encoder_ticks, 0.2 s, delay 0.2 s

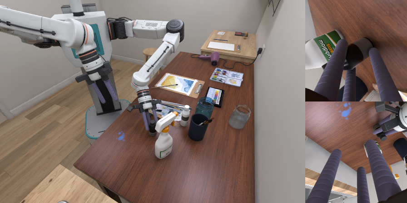R joints 121 12 67 83 94 72 163, 668 94 244, 25 22 -94, -87 49 -11, 50. L joints 97 56 61 113 13 60 -17, 708 252 43, 75 1 -66, -66 -2 -75, 45. Torso joints 643. Camera 1165 123 614, -73 22 -65, 30 95 -2
3419,2186,2811,2990,3119,2871,3898,50,3153,2683,2737,3335,2193,2735,1850,45,643

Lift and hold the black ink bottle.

3415,2117,2828,2989,3106,2856,3974,45,3198,2719,2697,3448,2045,2869,1846,35,643
